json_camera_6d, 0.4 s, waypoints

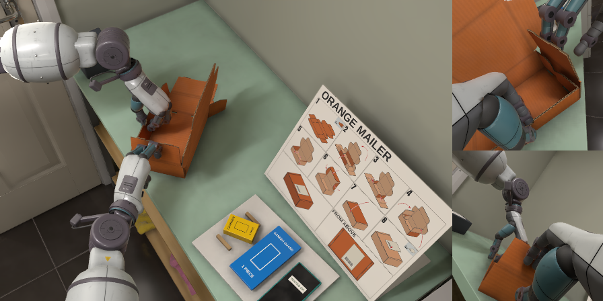R -195 40 1257, 21 -14 97, 22 -96 -19, 46, tips 22 25 154, 29 90 155, 6 91 154. L -210 -72 1392, -15 54 83, -93 -37 7, 0, tips 22 -42 152, 27 -60 153, 7 -60 151. Base. Camera 1932, 0 -58 -81
{"right": {"position": [-0.195, 0.040, 1.257], "rotation": [-0.952, -0.250, 0.175, 0.217, -0.958, -0.186], "gripper": 0.046, "thumb": [0.022, 0.025, 0.154], "index": [0.029, 0.090, 0.155], "middle": [0.006, 0.091, 0.154]}, "left": {"position": [-0.210, -0.072, 1.392], "rotation": [-0.342, 0.757, -0.558, -0.928, -0.365, 0.073], "gripper": 0.000, "thumb": [0.022, -0.042, 0.152], "index": [0.027, -0.060, 0.153], "middle": [0.007, -0.060, 0.151]}, "base": [0.000, 0.000, 0.000]}

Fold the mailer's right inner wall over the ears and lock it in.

{"right": {"position": [-0.185, 0.025, 1.285], "rotation": [-0.968, -0.209, 0.137, 0.215, -0.976, 0.030], "gripper": 0.046, "thumb": [0.021, 0.024, 0.153], "index": [0.030, 0.092, 0.155], "middle": [0.006, 0.091, 0.154]}, "left": {"position": [-0.213, -0.064, 1.403], "rotation": [-0.345, 0.755, -0.558, -0.926, -0.371, 0.071], "gripper": 0.000, "thumb": [0.026, -0.070, 0.142], "index": [0.029, -0.043, 0.145], "middle": [0.007, -0.058, 0.150]}, "base": [0.000, 0.000, 0.000]}
